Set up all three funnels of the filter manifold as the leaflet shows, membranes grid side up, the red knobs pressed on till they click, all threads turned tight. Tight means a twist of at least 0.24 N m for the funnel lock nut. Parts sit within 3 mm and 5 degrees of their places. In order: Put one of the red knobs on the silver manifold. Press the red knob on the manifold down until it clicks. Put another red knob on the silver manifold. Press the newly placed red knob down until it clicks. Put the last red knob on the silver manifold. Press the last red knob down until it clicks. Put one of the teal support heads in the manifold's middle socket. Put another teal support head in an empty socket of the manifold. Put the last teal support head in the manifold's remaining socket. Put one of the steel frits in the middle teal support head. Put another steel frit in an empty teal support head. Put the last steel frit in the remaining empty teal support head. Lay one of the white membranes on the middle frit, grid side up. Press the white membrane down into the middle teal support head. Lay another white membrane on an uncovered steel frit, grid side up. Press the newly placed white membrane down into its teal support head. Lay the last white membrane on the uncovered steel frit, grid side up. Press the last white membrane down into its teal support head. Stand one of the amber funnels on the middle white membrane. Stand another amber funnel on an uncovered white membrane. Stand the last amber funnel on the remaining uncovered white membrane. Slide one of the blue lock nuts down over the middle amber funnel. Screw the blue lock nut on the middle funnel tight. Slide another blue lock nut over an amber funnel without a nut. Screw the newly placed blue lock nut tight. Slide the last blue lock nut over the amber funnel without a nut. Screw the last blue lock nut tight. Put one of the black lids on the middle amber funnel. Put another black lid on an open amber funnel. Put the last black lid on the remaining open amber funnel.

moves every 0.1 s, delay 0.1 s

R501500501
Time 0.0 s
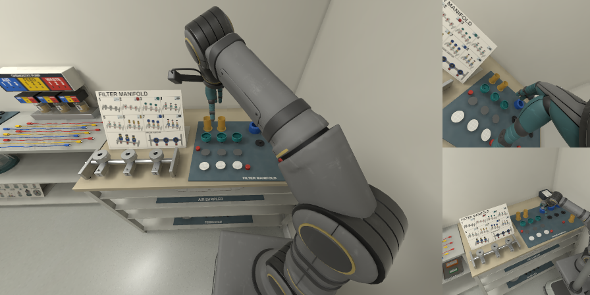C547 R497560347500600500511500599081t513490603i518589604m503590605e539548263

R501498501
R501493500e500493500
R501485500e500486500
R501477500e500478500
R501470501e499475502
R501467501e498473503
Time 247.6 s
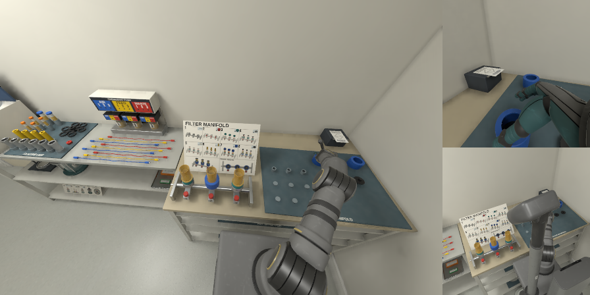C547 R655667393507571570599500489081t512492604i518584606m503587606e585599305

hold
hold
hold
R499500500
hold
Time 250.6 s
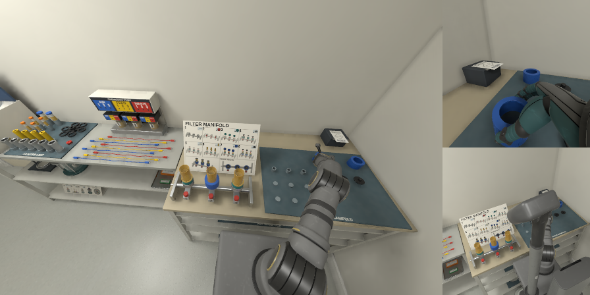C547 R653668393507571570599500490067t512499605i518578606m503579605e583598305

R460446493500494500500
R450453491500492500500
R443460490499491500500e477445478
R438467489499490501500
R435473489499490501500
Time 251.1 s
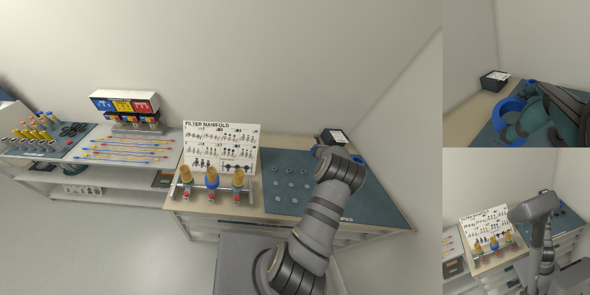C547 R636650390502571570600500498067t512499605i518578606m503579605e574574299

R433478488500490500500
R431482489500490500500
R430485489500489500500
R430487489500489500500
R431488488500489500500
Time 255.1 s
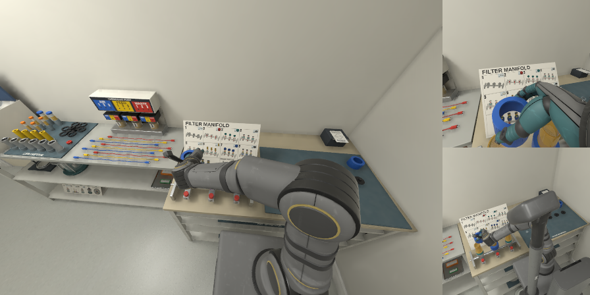C547 R464621348447572545564500576067t512499605i518578606m503579605e535552276

R491511497
R498505499
hold
hold
hold
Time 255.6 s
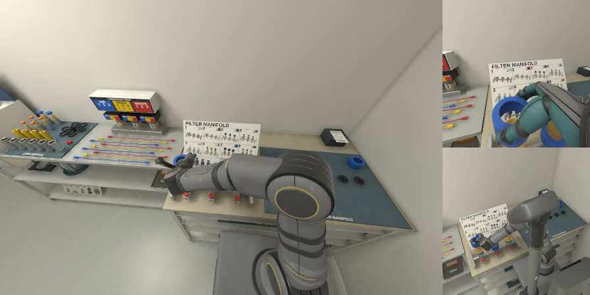C547 R460625346445571544563500578067t512499605i518578606m503579605e533553279

hold
hold
hold
hold
hold
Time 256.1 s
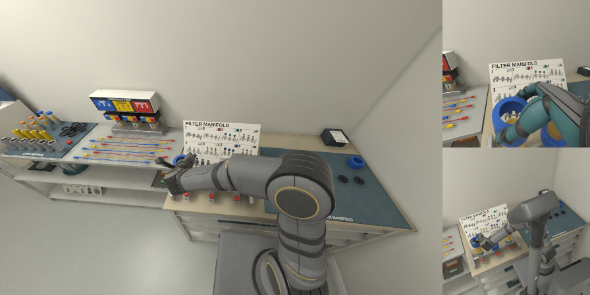C547 R460625346445571544563500578067t512499605i518578606m503579605e533553279

hold
R502499501
hold
hold
hold
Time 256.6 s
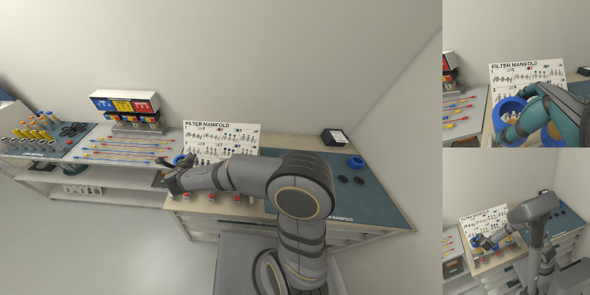C547 R460625346445571544563500578067t512499605i518578606m503579605e533553279

R501510502
R501521503
R501534503499500499500
R501540502t502511501
R502538501
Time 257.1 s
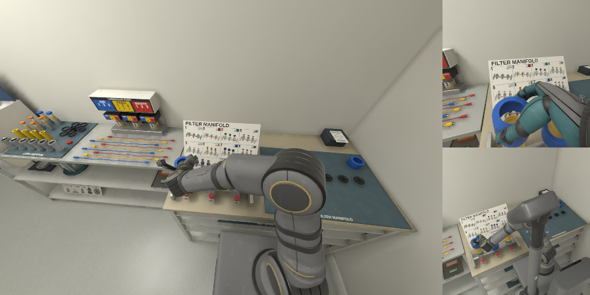C547 R460632347446572543563500578067t512499605i518578606m503579605e531556285

R502533500
R502533500
R502536500
R501536500
R501531500t499512501m501496501
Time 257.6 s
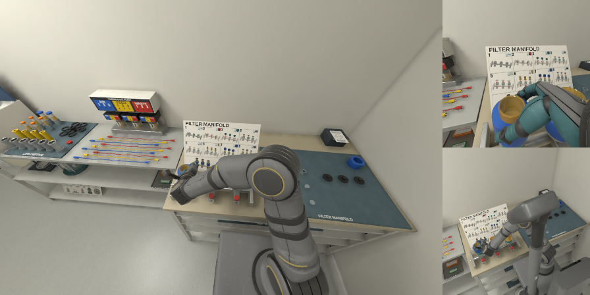C547 R460649347446572543563500578067t513499605i518578606m503579605e526563293

R501524500
R501519500
R501512500
hold
hold
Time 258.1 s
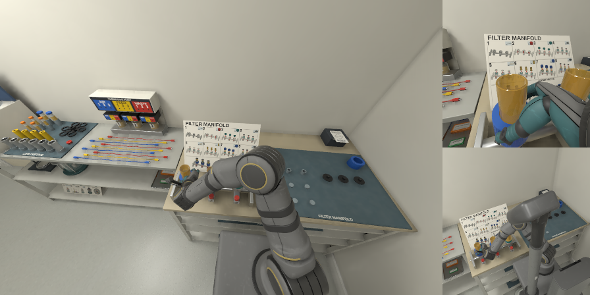C547 R460656347446572543563500578067t513499605i518577606m504579606e523567297

hold
R501501501t500509501i499495500m499497500
R501500501t500503500i500498500m500499500
Rt500499500i500501500m500501500
R502499501499499501500t500499500i500501500m500502500
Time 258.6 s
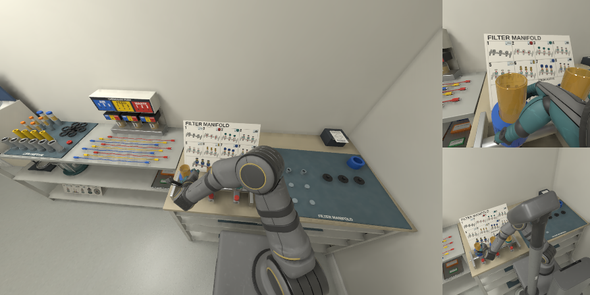C547 R460656347446572543563500578069t513497605i519578606m504579606e523567296

R503496499496495504500t500499500i500502500m500502500
R504493497492490507500t500498500i500502500m500503500
R506491495488486510500t500495499i500507500m500507500
R507490495486483511500t500489496i499512496m500512497
R507490495485483510500t500485493i499516493m500516493
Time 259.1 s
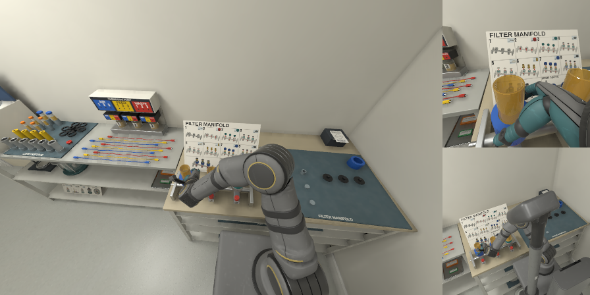C547 R461654345434570527551515585081t513491604i519586605m504588606e531562294

R507490496484483509500t500482491i499518490m499518490
R506491496483485506500t498483488i500519488m499515490
R505492498483487503500t499489490i500513490m499512491e510490488
R503492500485489501500m500507494e505494492
R500492501487491501500e507499500
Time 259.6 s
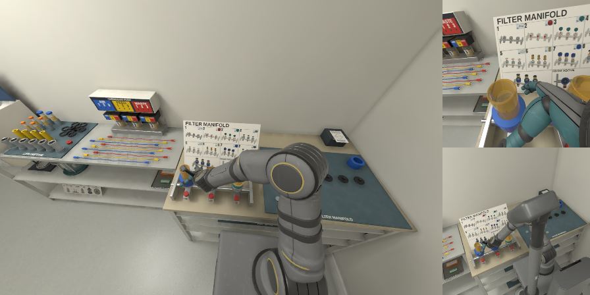C547 R463651343427568497532538587081t512470589i518610590m503610592e538557288

R498493502489493500500e516506511
R498494501490495498500t500499500e523512520
R498495501489495497500e528517526
R497493501485495494500e526523530
R495492502482495491500e517527531
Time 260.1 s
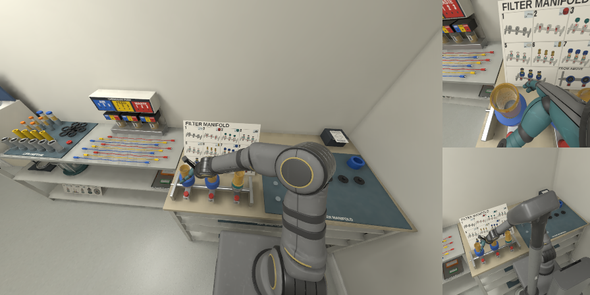C547 R462649343430568481527550582081t512469589i518610589m503611591e546562295

R493492502481496487500e503528530
R492494502481498484500
R490496502482499482500
R490497502483500481500
R489498502483500481500
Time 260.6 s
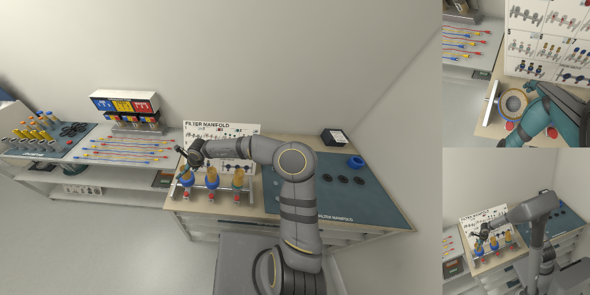C547 R459646344446574460537563568081t512469589i518610589m503611591e542572306

R492498499485500482500
R501499490491500486500
R510500479497500491500
R512502468503500493500
R506504461507500494500i499498501
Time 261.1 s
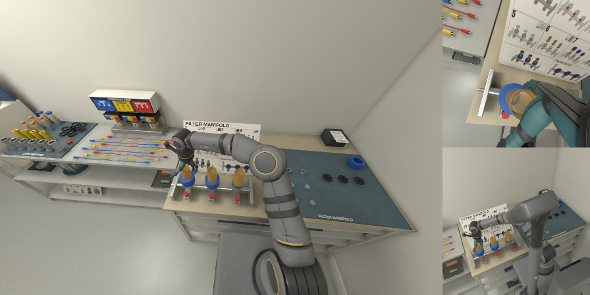C547 R459646338460578452549563560081t512469589i519613587m503611591e535575307

R492506460509500492500
R480507463510500492500i500496503
R469507471510499492500i501495505
R462506482509499493500i503494505
R460505495507499495500i504495505
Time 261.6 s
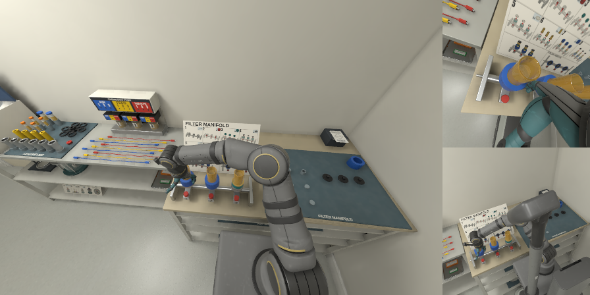C547 R452649325470587462556548567081t512469589i512609590m503611591e525572302

R460503508505499497500
R465501519502499499500i506501500
R471500524500499501500i505502499
R482500521i501503498
R492501514i499503498m504505498
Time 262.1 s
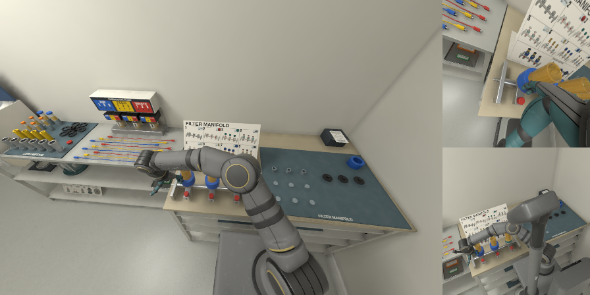C547 R439650329472590465557545569081t512469589i519607592m501607592e512582303

Ri499502498m503506498
R501500503i499501499m502506497
Rm501506497
hold
Rm500505497
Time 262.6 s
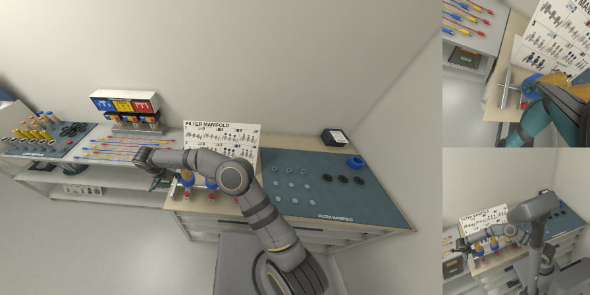C547 R438650331472589465556545569081t512469589i518610590m505610592e512583302

R503499509498500502500
R505498523496500504500m499505497
R511496535493500506500m499505497
R521495540491500508500m498506496
R531494535490501508500
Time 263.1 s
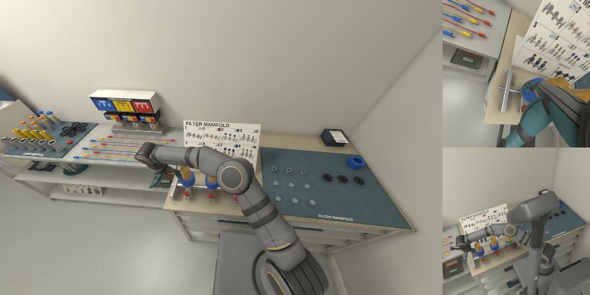C547 R440649339468585459553552567081t512469589i518610590m507610592e514586305

R539494525490501509500m496506496
R541494512491501507500
R539495500493501506500m495501499
R535497489m495498501
R531499481499500501500m496497502e531475493
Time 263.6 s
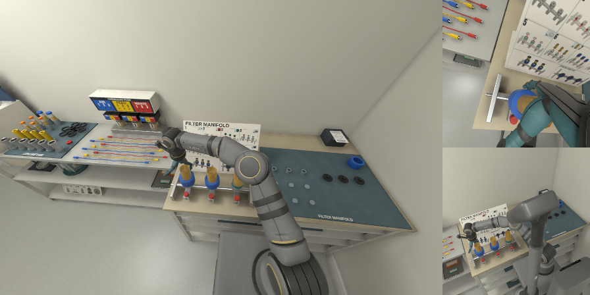C547 R452647344460577451548563560081t512469589i518610590m504616587e529581310

R524501473502500498500m499496503
R515503465504500495500m502497502
R503505461506500493500i498497502
R489506460509500492500i499495503m501499501
R476506465510500492500
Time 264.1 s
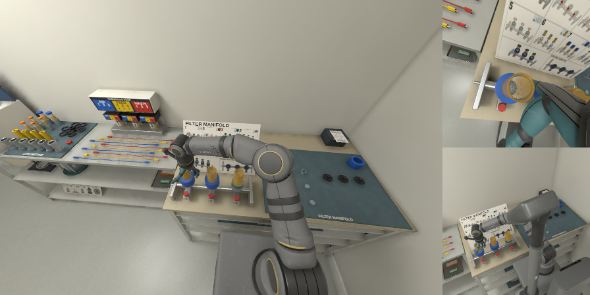C547 R459648331464582456552557564081t512469589i516613587m503611590e533571304

R466506474510500493500i501494504
R460505487508500494500
R459504499507499495500
R461503512i505500501
R466500522502499500500i506503499
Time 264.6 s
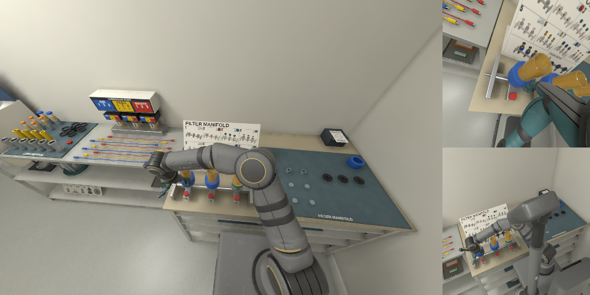C547 R447650325472589465557545569081t512469589i514605592m501610591e518576302

R475498531498499503500i504503499m503502499
R487497540495499505500i501503498m504504497
R503496544493499507500m504506496
R518496544491500508500i499501499m503508496
R530495536490500509500m501509495
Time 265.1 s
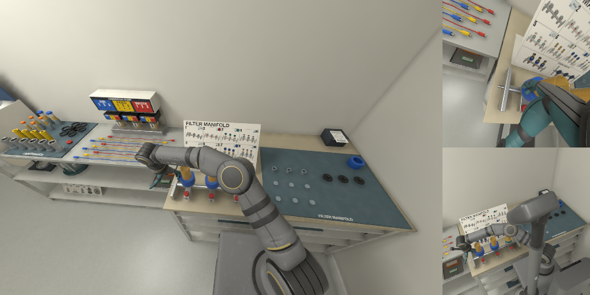C547 R439649337468586461554551567081t512469589i519610590m506605593e514585306

R538495525490501508500m499509495
R541494513491501507500m496507496
R539495500493501506500m495504498
R535497490
R531499481499500501500m496498501
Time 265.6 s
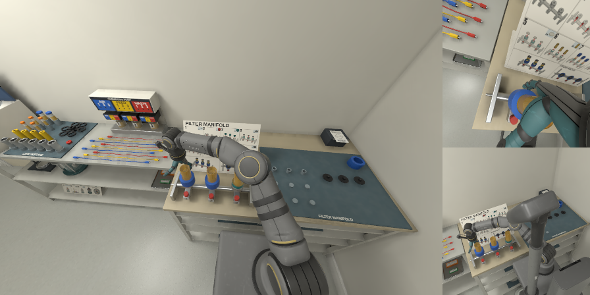C547 R452647344460577451548563560081t512469589i518610590m505616587e529581310

R524501473502500498500m498496502
R515503465504500495500i498498501m500496503
R502504461507500493500i497497502m501497502
R488506460509500492500e483482483
R482505466508500493500i499495504e477488485
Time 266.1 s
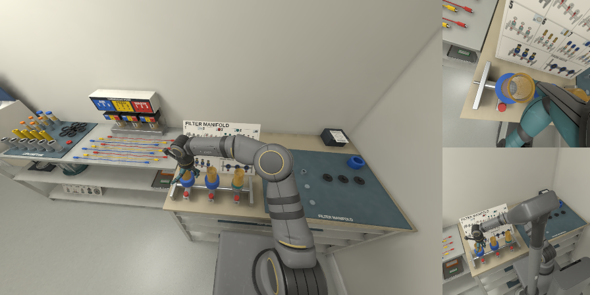C547 R459648333463581455551558563081t512469589i517613587m504612590e534572305

R485503479i501494505
R491501491503500498500
R497500498i503496503
Ri504498502
hold
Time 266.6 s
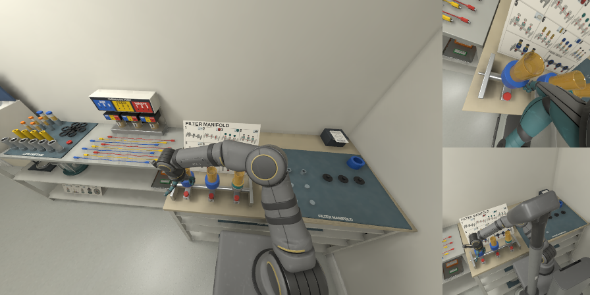C547 R455650326468586461555551566081t512469589i515607592m504611590e529571302

R499500501i504501500
R488501499502499498500i504502499
R475503497505499496500
R465504500506499496500i505503498
R461504506506499497500i507503498
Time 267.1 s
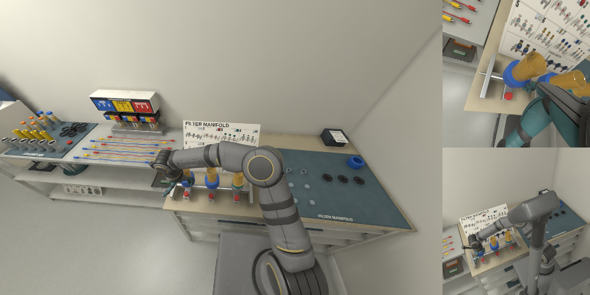C547 R449651325471588464557547568081t512469589i514606593m504611590e523573302

R465502517503499499500i508505496
R470499527500499501500i507506496
R481498537497499504500i503504497
R494497543494499506500i497500500m503505498
R511496544492499508500m503507497
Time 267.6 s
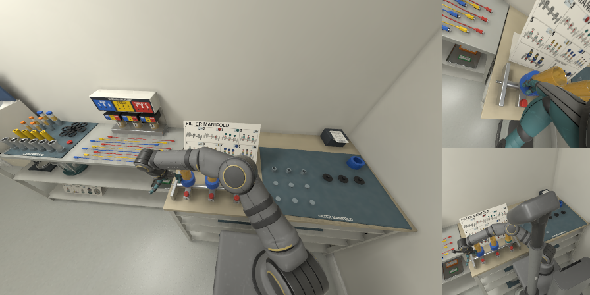C547 R438650334470588463556548568081t512469589i522612589m504605593e513584304

R525495540490500509500i496499501m501508496
R536495530490500509500m499509496
R541494519490501508500m498507496
R540495506492501506500i499499500m495505497
R537496495494501504500m496501499
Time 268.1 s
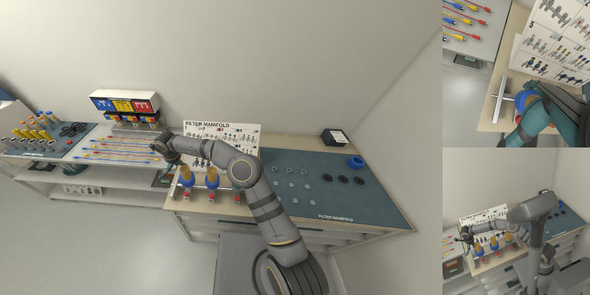C547 R450648345461579452549562561081t512469589i518610590m507615588e525584310

R532498485m496499501
R529500477500500500500m497497502
R520502469503500497500i499499501m499496502
R510503462506500494500
R495505460508500492500i499497503m501498501
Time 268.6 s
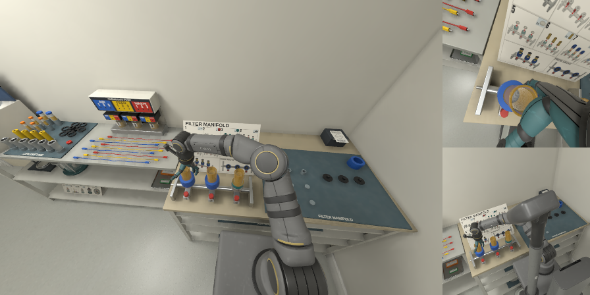C547 R460648336461579453550561562081t512469589i518614587m503612590e535575307

R482506461509500492500i499495504
R471506470510500492500i500494505
R463506480509499493500i502494505
R460505494508499494500i503495504
R459504505506499496500
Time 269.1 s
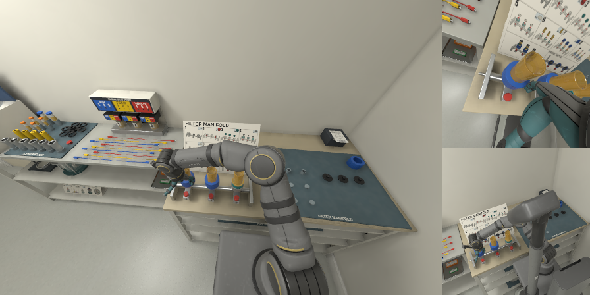C547 R451651325470588463556548568081t512469589i512608591m503611591e523574303

R463501517503499499500i505501500
R469499526500499501500i506502499
R480497536497499504500i502503498
R494497543494499506500i500503498m504505498
R511496545492500508500m504506497
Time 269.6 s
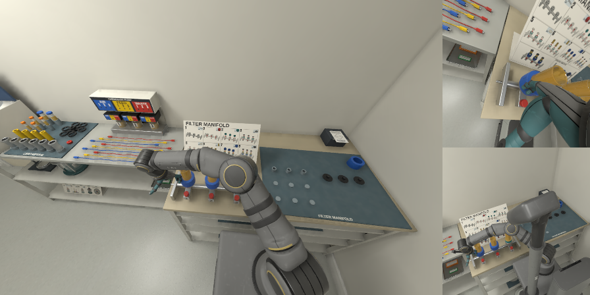C547 R438651332471589464556546569081t512469589i519608591m502606593e513584304

R525495542490500509500i499501499m502508496
R535494532490500509500m499509495
R541494520490500508500m498509495
R543496508492501506500m494510494
R539496496493501504500e538482503
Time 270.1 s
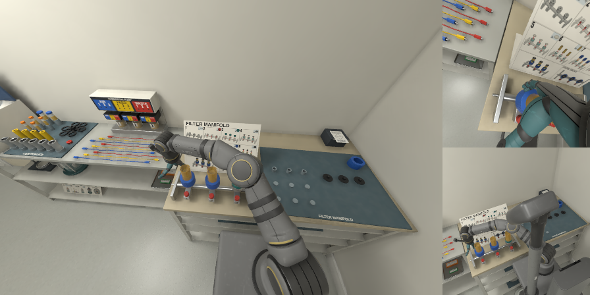C547 R448648345462579453549561562081t512469589i519610590m509613589e525585310

R526497492
Rm498497502
Rm499495503
hold
Rm500497502
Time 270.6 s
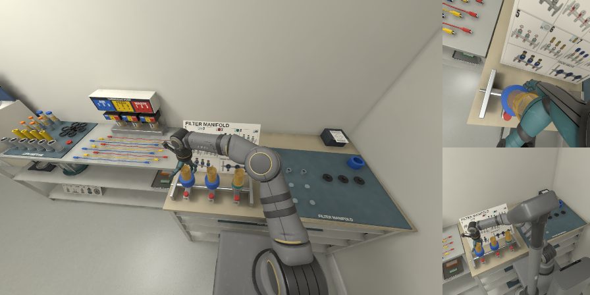C547 R456647343459576449548565559081t512469589i519611589m503613589e531581310

hold
R503499500502501503500t500505504
R507500500507501509500t500510508
R512500500512500515500t500511508
R514500499515500518500t500508506
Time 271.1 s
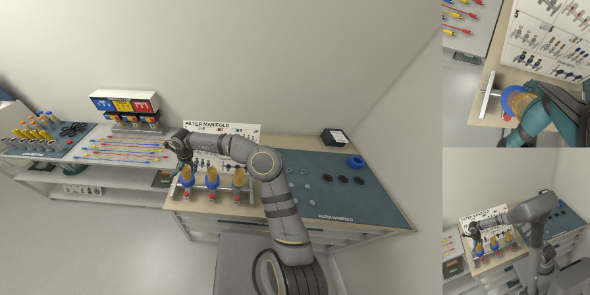C547 R457648343454576454543564563081t512477596i518610590m503611591e537577309

R514501498516500519500t500505503
R512502497516500519500
R512504497517501518500t500502501
R510505497519502516500t500503501
R508506497519503513500t500503502
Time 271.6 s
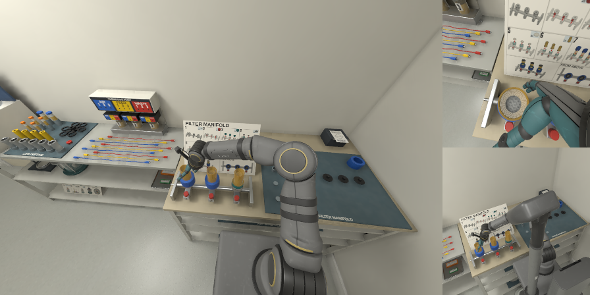C547 R461649343436571470529558576081t512482599i518610590m503611591e549567301

R506505497516504509500
R504504497512504506500
R503503499511504504500t500501501
R502503499510504503500
R501504499511506502500t500505502
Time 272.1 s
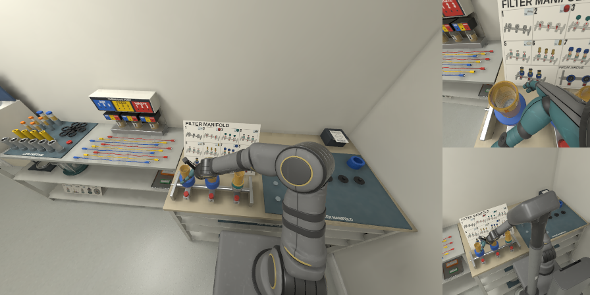C547 R463651343427568490528543586081t512485601i518610590m503611591e538558289

R500504499512508501500t500508503i500498501m500499500e488499496
R499505501514511500500t500504501i500499500
R496505503516513498500t500503501i500494505m500494505
R495506504517515495500i500490508m500489509
R494507504516516492500i500490508m500489508
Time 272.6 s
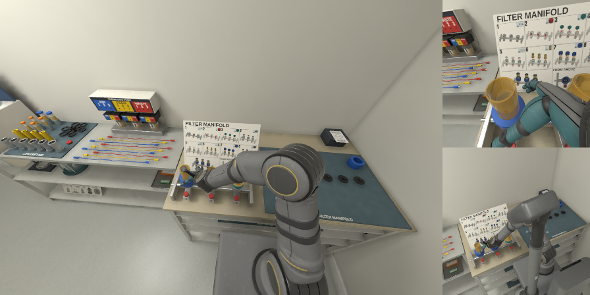C547 R462653344428568510539528588081t512491604i518606593m503607594e533559290

R495508505515517490500i500489508m500488508
R496508506515518489500i500488507m500489507
R497508505513516490500t500499500i500489506m500492504
R499506504509511493500t501521503i500487503m500495500
R500503502t501500500i500498501m500498501
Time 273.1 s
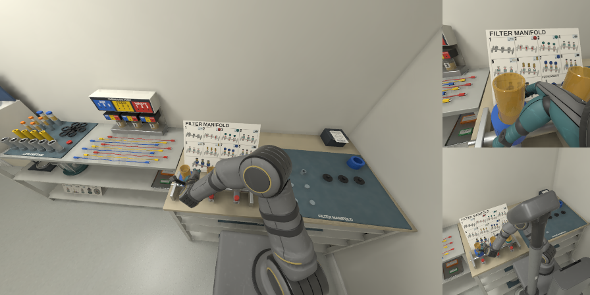C547 R460657347443572540561503580081t512492604i518589604m503590604e522566294

Rt500496499i500501500m500498501
Rt500492498i500502500m500498501
hold
Rt500501500m500498500
R501499500t500508500i500493500m500493500
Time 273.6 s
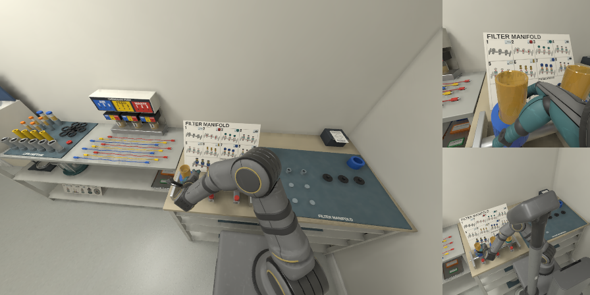C547 R460657347446572544563500578081t513492604i518587605m503587605e521567294

R501499500500501500500t500514500i500489500m500488500
Rt500512500i500489500m500487500
R501499500t500503500i500496500m500497500
R501499500500505500500t501519501i500491501m500497500
R500499500500512500500t502535497i500481500m500491499
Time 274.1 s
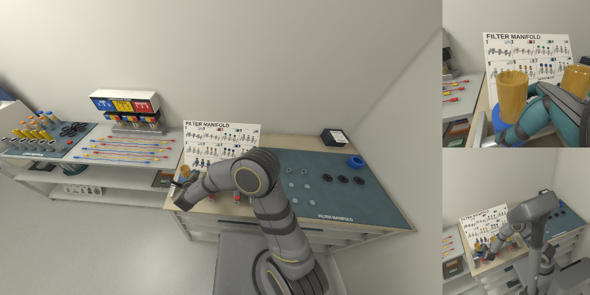C547 R460657347446572544564500577067t513498604i518578605m503578605e521567294

R499499499500518500500t503545493i499474499m500487499
R500499499500522500500
R500500499500523500500t506545491i499473497m500484498
R500500499500524500500
R500500499500524499500t508544491
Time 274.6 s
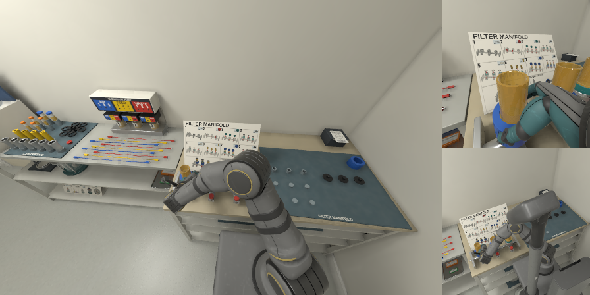C547 R460657347460572557582501557064t510501604i518577606m504578605e515572296

R500500500500525499500
R499500500500525499500
R499501501501525499500t512545491
R499502501501520499500t515545491i497473497
R500502501t519545491
